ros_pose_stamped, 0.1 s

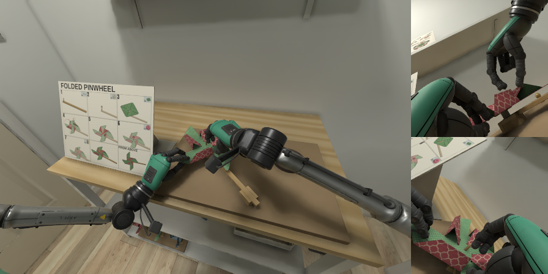R 549 129 98, 32 32 -89, 65 61 45, 27, tips 15 26 125, 24 68 126, 6 68 126, -10 40 66, -21 39 60. L 502 219 60, 85 -34 -40, -38 14 -92, 0, tips 15 -38 124, 24 -52 125, 6 -53 125, -10 -43 56, -22 -42 51. Base. Head 17 26. Camera 198 27 438, 72 26 -64, 28 -96 -7
right_pose: {position: {x: 0.5495, y: 0.1290, z: 0.0983}, orientation: {x: 0.383, y: 0.894, z: 0.216, w: 0.086}}
right_gripper: {position: 0.0267}
right_thumb: {thumb_x: 0.0147, thumb_y: 0.0260, thumb_z: 0.1246}
right_index: {index_x: 0.0237, index_y: 0.0675, index_z: 0.1255}
right_middle: {middle_x: 0.0063, middle_y: 0.0678, middle_z: 0.1256}
right_ring: {ring_x: -0.0097, ring_y: 0.0399, ring_z: 0.0660}
right_little: {little_x: -0.0214, little_y: 0.0387, little_z: 0.0597}
left_pose: {position: {x: 0.5017, y: 0.2193, z: 0.0603}, orientation: {x: -0.473, y: 0.691, z: -0.452, w: 0.306}}
left_gripper: {position: 0.0000}
left_thumb: {thumb_x: 0.0148, thumb_y: -0.0382, thumb_z: 0.1241}
left_index: {index_x: 0.0238, index_y: -0.0521, index_z: 0.1253}
left_middle: {middle_x: 0.0062, middle_y: -0.0532, middle_z: 0.1248}
left_ring: {ring_x: -0.0101, ring_y: -0.0433, ring_z: 0.0558}
left_little: {little_x: -0.0220, little_y: -0.0416, little_z: 0.0506}
base: {forward: 0.0000, left: 0.0000, turn_left: 0.000}
head: {pan: 0.297, tilt: 0.454}

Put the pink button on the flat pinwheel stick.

right_pose: {position: {x: 0.5782, y: 0.0925, z: 0.1008}, orientation: {x: 0.392, y: 0.907, z: 0.142, w: 0.059}}
right_gripper: {position: 0.0328}
right_thumb: {thumb_x: 0.0148, thumb_y: 0.0229, thumb_z: 0.1246}
right_index: {index_x: 0.0237, index_y: 0.0704, index_z: 0.1255}
right_middle: {middle_x: 0.0062, middle_y: 0.0710, middle_z: 0.1257}
right_ring: {ring_x: -0.0098, ring_y: 0.0403, ring_z: 0.0654}
right_little: {little_x: -0.0213, little_y: 0.0387, little_z: 0.0597}
left_pose: {position: {x: 0.4997, y: 0.2197, z: 0.0598}, orientation: {x: -0.473, y: 0.692, z: -0.451, w: 0.306}}
left_gripper: {position: 0.0014}
left_thumb: {thumb_x: 0.0147, thumb_y: -0.0376, thumb_z: 0.1241}
left_index: {index_x: 0.0239, index_y: -0.0527, index_z: 0.1253}
left_middle: {middle_x: 0.0062, middle_y: -0.0552, middle_z: 0.1248}
left_ring: {ring_x: -0.0102, ring_y: -0.0436, ring_z: 0.0556}
left_little: {little_x: -0.0215, little_y: -0.0417, little_z: 0.0509}
base: {forward: -0.0002, left: 0.0000, turn_left: 0.000}
